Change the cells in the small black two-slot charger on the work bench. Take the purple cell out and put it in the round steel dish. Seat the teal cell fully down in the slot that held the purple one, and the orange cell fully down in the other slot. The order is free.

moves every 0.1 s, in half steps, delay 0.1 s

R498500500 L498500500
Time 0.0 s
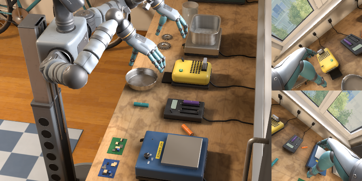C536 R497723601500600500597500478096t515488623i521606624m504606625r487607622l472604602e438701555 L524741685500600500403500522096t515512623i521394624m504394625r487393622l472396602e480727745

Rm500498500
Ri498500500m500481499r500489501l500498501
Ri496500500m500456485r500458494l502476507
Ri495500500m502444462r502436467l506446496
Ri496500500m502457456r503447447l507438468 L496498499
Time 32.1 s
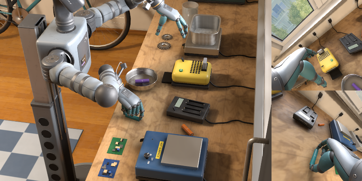C536 R481796617500600500586500449039t515509624i515582625m506544566r491540558l479540553e461730566 L524741686500600500403500522096t515512623i521394624m504394625r487393622l472396602e480728745

R510460500498498498500m500500497r499501498l500501498
R526438504497496497500
R546430506497496495500
R569438511497496493500m500501499r500502499l500501499
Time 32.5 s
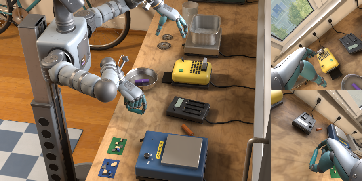C536 R486786618502600499587498451039t515509625i515582625m506544564r490541557l479541552e460725566 L524741685500600500403500522096t515512623i521394624m504394625r487393622l472396602e480728745

R587454513497496493500
R597470514495494493500
R601482515496494491500
R603488515496494489500
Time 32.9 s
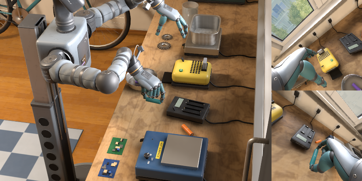C536 R509777621507600496589492455039t515509625i515582625m506545563r490542556l478541551e463718571 L525741686500600500403500522096t515512623i521394624m504394625r487393622l472396602e480728745

R601496515496494491500
R603500515496494491500
R599504514498496489500
R593510513498496489500
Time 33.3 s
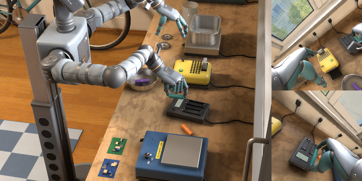C536 R533776625513599494590485459039t515509625i515582625m506545563r490542556l478541551e469720580 L525741686500600500403500522096t515512623i521394624m504394625r487393622l472396602e480728745

R580516510498496491500
R558520507497496493500t503525497
R534520504
R516516502
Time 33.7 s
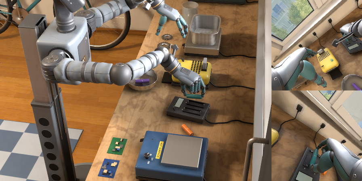C536 R547780627517598493590481461039t516509625i515582625m506545563r490542556l478541551e473724588 L525741686500600500402500522096t515512623i521394624m504394625r487393622l472396602e480727745

R504508499
hold
hold
hold
R497506497
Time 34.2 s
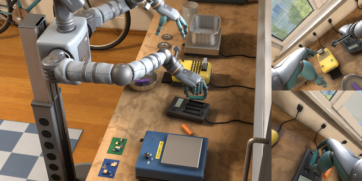C536 R548781627518598493590481461039t516509625i515582625m506545563r490542556l478541551e473725589 L524741686500600500403500522096t515512623i521394624m504394625r487393622l472396602e480727745

R495512497498500498500
R494514499
R494516501500498498500
R494516501502498500500
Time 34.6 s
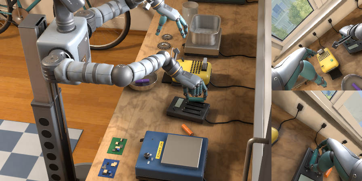C536 R547784627519598492590480461039t516509625i515582625m506545563r490542556l478541551e473726589 L524741686500600500403500522096t515512623i521394624m504394625r487393622l472396602e480727745

R495514497501500504500
R498510498504500509500
R500506498507500516500
R503508497508500518500
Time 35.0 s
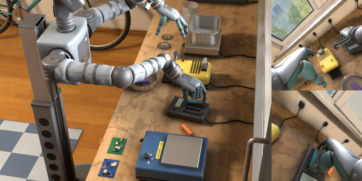C536 R547786627514599494591485462039t516509625i515582625m506545563r490542556l478541551e473727589 L524741686500600500403500522096t515512623i521394624m504394625r487393622l472396602e480727745

R503512497508500518500
R501510496507500514500
R498510498504500511500
R498510498503500507500
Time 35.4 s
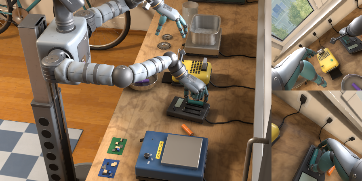C536 R548787627503600499592497461039t516509625i515582625m506545563r490542556l478541551e474728590 L524741686500600500403500522096t515512623i521394624m504394625r487393622l472396602e480728745

hold
R496508499
hold
Rt501519498i501482498
R496506499t500506500i500494500
Rt500499500i500501500
R497504497
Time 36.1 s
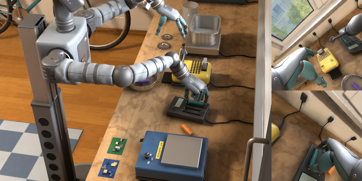C536 R548788627501600500592500461041t515508625i514582625m506545563r490542556l478541551e474728591 L524741686500600500403500522096t515512623i521394624m504394625r487393622l472396602e480728745

R497500497t501499500i501502500
R497492497t501498500i501502500
R496486499t500502500i500497500m500499511r500498510l501498509
R496482501t500507500i500492500m500499510r500498509l501498508
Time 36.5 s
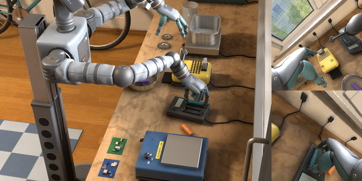C536 R548787627500600500592500461044t516506625i515584625m506545563r490542556l478541551e474728591 L525741686500600500403500522096t515512623i521394624m504394625r487393622l472396602e480728745

R494484501t500511500i501489500m500500505r500499505l501499504
R494488499t500507500i501493500m500500497r500501497l500500498
Rt500508499i500493499m500500497r500500497
R498496498t500508499i500492499m500500497r500500497l500500498
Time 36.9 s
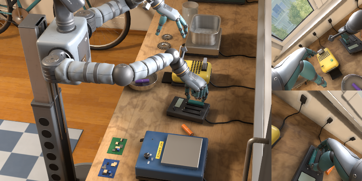C536 R548784627500600500592500461030t516514625i516575625m506544570r490541563l479540557e474726591 L524741686500600500403500522096t515512623i521394624m504394625r487393622l472396602e480727745

Rt499501500i499500500m500500506r500499505l500500504
R496500499t500499501i500501501
R496502499t500500501i500505501
R496506499i500502500
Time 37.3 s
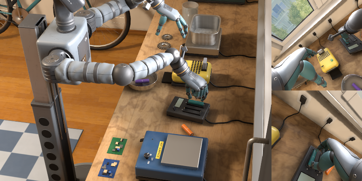C536 R548784627500600500592500461025t515518625i515573625m507543574r490540565l479539559e474726591 L525741686500600500403500522096t515512623i521394624m504394625r487393622l472396602e480727745

R496510499
R496514499
R497518497
R497520497
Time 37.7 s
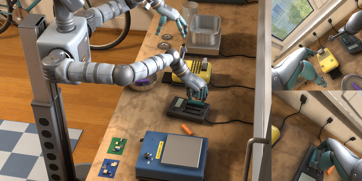C536 R548785627501600501592499461024t515520625i515574625m506543575r490540566l479539560e474727591 L524741686500600500403500522096t515512623i521394624m504394625r487393622l472396602e480727745

R495524497i500501501
hold
Rt500499500
hold
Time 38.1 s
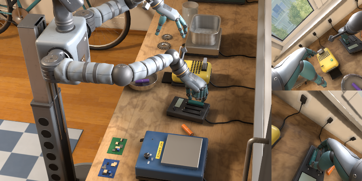C536 R548785627501600501592500461024t515520624i515574625m506543575r490540566l479539560e474727592 L524741686500600500403500522096t515512623i521394624m504394625r487393622l472396602e480728744

hold
R495516497
R495508497
R493492494498496502500
R490476488496492501500t500502500i500497500
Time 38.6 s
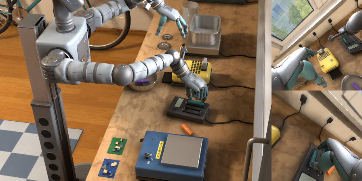C536 R548785627500600501592500461024t515519624i515573625m506543575r490540566l479539560e474727592 L525741686500600500403500522096t515512623i521394624m504394625r487393622l472396602e480728744

R485464476494484501500t500505500i500494500
R477468464494474501500t500505500
R473480449489460502500t500501500i500498500
R469494436485452503500t500506499i500494499m500500499r500500499l500500499
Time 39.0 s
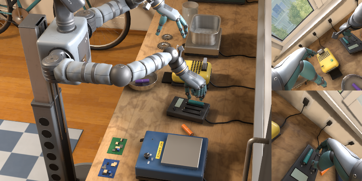C536 R545779621500600495597499477018t515523624i515569626m507543575r490540566l479539560e470723580 L524741686500600500403500522096t515512623i521394624m504394625r487393622l472396602e480727745

R466504431484448500500t500501500i500499500m499500500r499500500l500499500
R466510433484446498500t500503499i500496499r499500500
R469518438484448498500t500499500i500502500r500500501
R472528444484450496500
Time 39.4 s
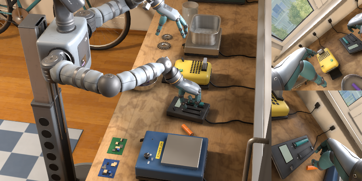C536 R539780607503599484599499512015t515526624i515567625m506543574r490540566l478539560e462722568 L524741685500600500403500522096t515512623i521394624m504394625r487393622l472396602e480727745

R476534460486458497500l501500500
R483532474490466498500m501500500
R491524486494478499500
R495516495497488497500
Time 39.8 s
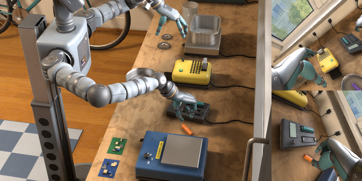C536 R535787598512597477590500543016t515525624i516568625m506544575r490540566l479539560e454726559 L524741685500600500403500522096t515512623i521394624m504394625r487393622l472396602e480728745

hold
hold
hold
R498500500
R498502500t500501500i499499500
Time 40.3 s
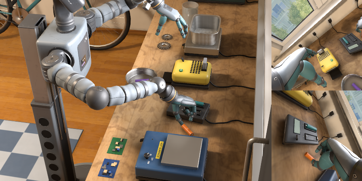C536 R535789597514596476588499548016t515525624i516568625m507544575r490540566l479539560e454727559 L524741685500600500403500522096t515512623i521394624m504394625r487393622l472396602e480728745

R498514498t500505499i500495499m500500499r500500499l500500499
R501526494500500502500t500501500i500499500m499500500l500501500
R502536490t501506499i501494499m500500499l500500499
R502538490t500498501i500502501m499500500l500500501
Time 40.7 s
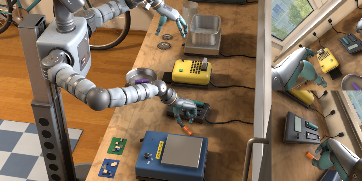C536 R535794596513596476588500548012t515528624i516565625m506543574r490540566l479539559e454729559 L524741685500600500403500522096t515512623i521394624m504394625r487393622l472396602e480728745

R502528492
R499514496m500500501
hold
hold
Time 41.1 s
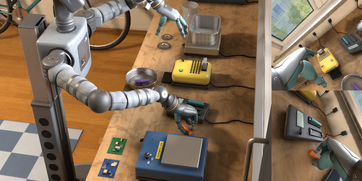C536 R536798595513596476588500548014t515526624i516567626m506543574r490540566l479539560e455731560 L524741685500600500403500522096t515512623i521394624m504394625r487393622l472396602e480728745

hold
R498500500t500506500i500494500
hold
Rt500506500i500494500
Rt500505500i501493500
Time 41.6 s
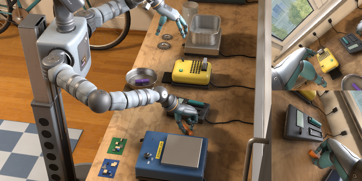C536 R536798595513596476588500548007t515531625i515563626m506543575r490540566l479539560e455731560 L524741685500600500403500522096t515512623i521394624m504394625r487393622l472396602e480728745

Rt500501499i500497499
Rt501509497i502489496m500500498r500500499l500500498
Rt502517494i503481492m500500497r500500497
Rt503523492i504478491l501500497
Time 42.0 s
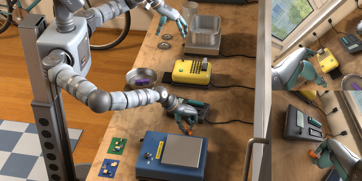C536 R536798595513596476588500548005t515532624i516560625m506544573r490540565l479539559e455731560 L524741685500600500403500522096t515512623i521394624m504394625r487393622l472396602e480728745

Rm500500497r500500497l501501497
Rt502519493i503482493m500500497r500500497
Rt501512496i500489496m500500497l501500497
Rt501510497i500491497m500500497r500500497l500500498
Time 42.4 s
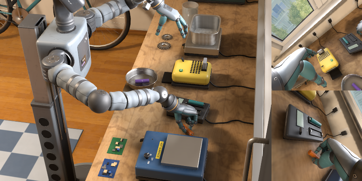C536 R536798595513596476588500548004t515533624i517560625m506544570r490540561l479540556e455731560 L524741685500600500403500522096t515512623i521394624m504394625r487393622l472396602e480728745

Rm500500497l500500498
R498496500m500500497r500501497l500500498
R496492501m500500497l500501498
R494488501500512500500
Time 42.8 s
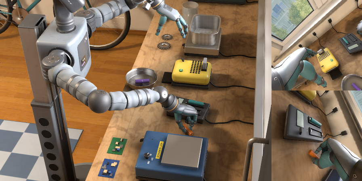C536 R536798595513596476588500548005t515532624i516560625m507544566r490540558l479540553e455731560 L524741685500600500403500522096t515512623i521394624m504394625r487393622l472396602e480728745

R490484500500528500500m500500497r499501499l500501499
R487484503500544500500
R485486503500556500500
R483488502500562500500t502510497m500501499r500501499l500501499
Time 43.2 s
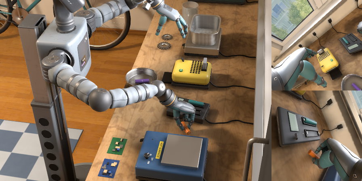C536 R533795595505596473598500519005t515532624i516560625m507544563r490541557l478541552e457730561 L524741685500600500403500522096t515512623i521394624m504394625r487393622l472396602e480728745

R481488502500564500500t502512496i501488496
R481492502500564500500t503515496i502486495r500501499
R484494500498562500500t502517495i502484494r500501499
R482496500500564500500t502515495i503486495
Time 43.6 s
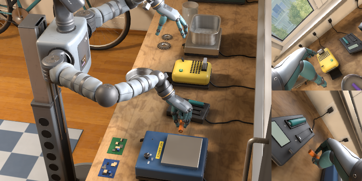C536 R529793596492596474596500471005t516533624i516560625m507545563r490542556l478542551e463730568 L524741686500600500403500522096t515512623i521394624m504394625r487393622l472396602e480728745

R480498500500564500500t501510497i502490497
R480502500500564502500r500501500
R482504498500562502500i501490497
R482506498500562500500
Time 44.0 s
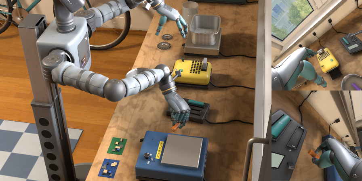C536 R525793596480596481571500429005t516532624i516560626m507545563r490543556l478542551e468732577 L524741686500600500403500522096t515512623i521394624m504394625r487393622l472396602e480728745

R480508498500564500500
R480510498500562500500
R480510498500562500500
R480514498500554500500e514506538
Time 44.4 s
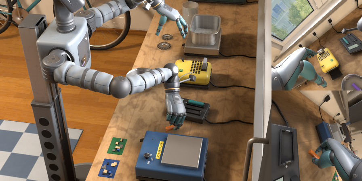C536 R522795596474596491535500406005t516532624i516560626m507545563r490543556l478542551e471735583 L524741686500600500403500522096t515512623i521394624m504394625r487393622l472396602e480728745

R486514499498540500500e509500533
R492510498498524500500
R495508497
R495506497502502500500t500505499i500495499
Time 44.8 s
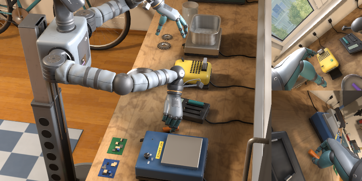C536 R520798597472596497509500400005t516532624i516560626m507545563r490543556l478542551e473736590 L524741686500600500403500522096t515512623i521394624m504394625r487393622l472396602e480727745

Rt501500500i500499500
Rt500499500i500501500
Rt500499500i500502500
Rt500498500i500503500
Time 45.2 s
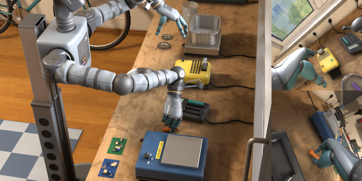C536 R519798596472596498508500400008t516530624i516561626m507545563r490543556l478542551e473736590 L524741686500600500403500522096t515512623i521394624m504394625r487393622l472396602e480727745

Rt500498500i500504500
Rt500496500i500506500
Rt500497500
Ri499506500
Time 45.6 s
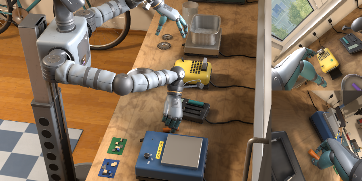C536 R519798596472596498509500400012t515527624i516565625m507545563r490543556l478542551e473736590 L524741686500600500403500522096t515512623i521394624m504394625r487393622l472396602e480727745

hold
Rt501499500
Ri500502501
Rt500499500m500499511r500497510l501497509
Rt500506499i501496499l501497508
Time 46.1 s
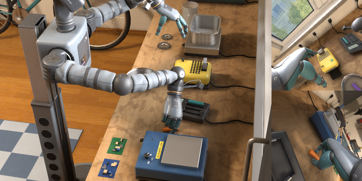C536 R519798596472596498509500400015t516527624i515568625m507545563r490543556l478542551e473736590 L524741686500600500403500522096t515512623i521394624m504394625r487393622l472396602e480727745

Rt501514497i502487497m500499507r500498506l501499505
R498496500t500499500i500499500m499500502r500500502l500500502
R498486500t499495501i499503501m499500502r500500501
R496474499500492498500t499486501i499511501r500500502
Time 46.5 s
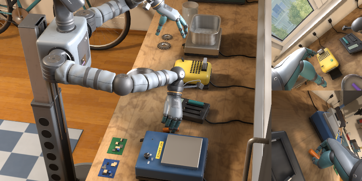C536 R519798596472596498509500400005t516533623i516563624m507543572r490540564l479539558e473736590 L525741686500600500403500522096t515512623i521394624m504394625r487393622l472396602e480727745

R494468499501482496500t499485500i499514500e495470478
R496472499501468494500t500483500i500517500e492460472
R496482499502454492500t500483500i500517500e486456464
R494490501504444491500t500486500i500513500e481462457
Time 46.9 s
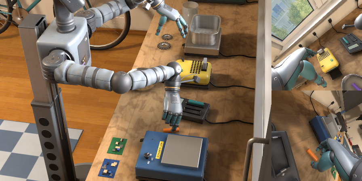C536 R520792596476597494527500404034t515514624i515581625m506543574r490540566l479539559e471727582 L524741686500600500403500522096t515512623i521394624m504394625r487393622l472396602e480727745

R494494501506440491500
R494494499506440491500
R494492499508440492500e464498443
R494492499508438492500
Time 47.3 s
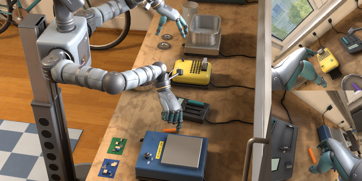C536 R519791596486598489563500422050t515503624i515591625m506543574r490540566l479539559e466723573 L524741686500600500403500522096t515512623i521394624m504394625r487393622l472396602e480727745

R496494499510438492500
R497494497512440494500
R497494497511440496500
R497494497511440496500
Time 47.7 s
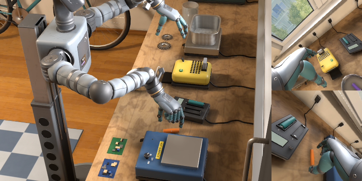C536 R519790596496600492591501460050t515502624i515591625m506543574r490540566l479539559e455723560 L524741686500600500403500522096t515512623i521394624m504394625r487393622l472396602e480727745

R496494499511444496500
R496494499509454498500
R498496500506468499500
R498498500504482499500
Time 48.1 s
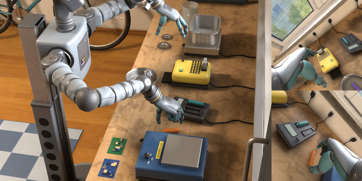C536 R519788596500600499600500503050t515502624i515591625m506543574r490540566l479539559e444724552 L524741685500600500403500522096t515512623i521394624m504394625r487393622l472396602e480727745

hold
R498500500500498500500
R498500502
hold
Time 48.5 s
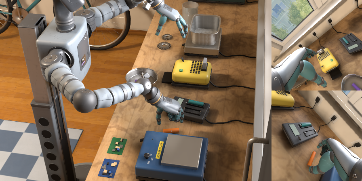C536 R519788596500600500600500509050t515502624i515591625m506543574r490540566l479539559e444724552 L524741685500600500403500522096t515512623i521394624m504394625r487393622l472396602e480727745

hold
hold
R499510496500502500500
R500522492500506500500
R498530491500506500500
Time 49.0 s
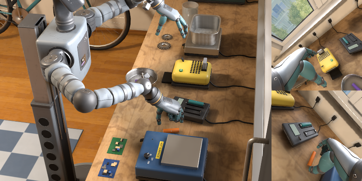C536 R519790596500600500600500508050t515502624i515591625m506543574r490540566l479539559e444725552 L524741685500600500403500522096t515512623i521394624m504394625r487393622l472396602e480727745

R497534493
R499526496
R498516500
hold
